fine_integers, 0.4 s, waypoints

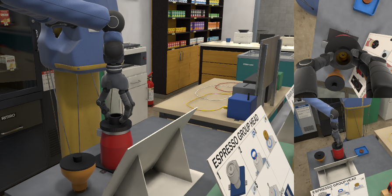R 726 -366 207, 0 1 -100, 91 41 0, 47, tips 0 -36 176, 15 31 178, -15 34 178. Base. Camera 1568 -1038 588, -68 68 -28, 71 71 0
72554,-36647,20703,-17007,-26319,-62,4659,0,-3640,17582,1517,3140,17769,-1517,3397,17771,0,0,0

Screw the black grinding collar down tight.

72723,-36892,20733,-18094,-25602,-23,3084,0,-224,16280,1517,491,16865,-1517,521,16781,-24,58,-1
